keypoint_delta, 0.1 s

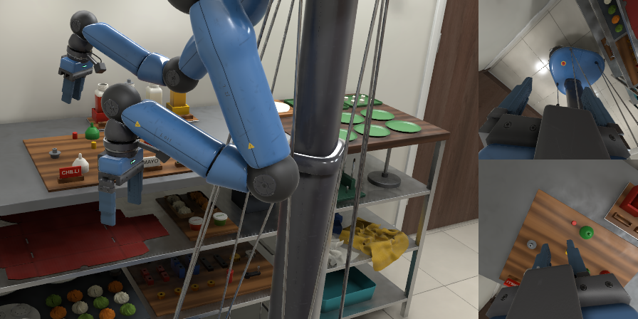R -456 511 1659, -22 97 10, 38 -1 92, 32. L -201 559 1072, 0 100 0, 34 0 94, 94. Base. Camera 673, 3 38 93, 100 -7 0

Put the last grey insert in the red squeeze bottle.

R485528452500498494492499497 L500500500 B500500500
